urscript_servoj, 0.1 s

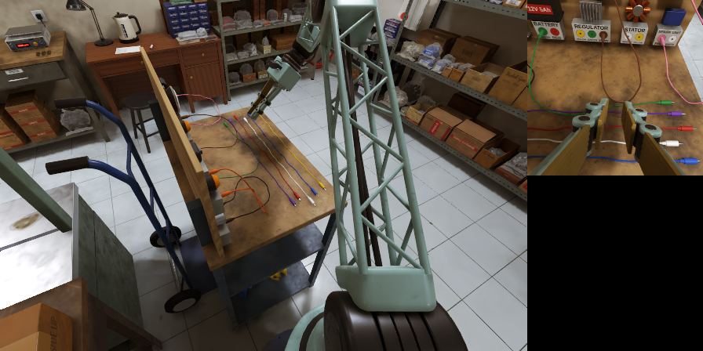R joints 27 59 67 40 78 52, 922 -226 985, 5 68 -73, 99 -10 -3, 24. Torso joints 155. Camera 51 173 1585, 61 -31 -73, -46 -89 0
servoj([0.4788, 1.0361, 1.1682, 0.6905, 1.3529, 0.8993])
rq_move(220)
set_torso([0.155])

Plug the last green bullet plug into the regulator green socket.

servoj([0.4746, 1.1170, 1.0180, 0.7378, 1.3660, 0.9661])
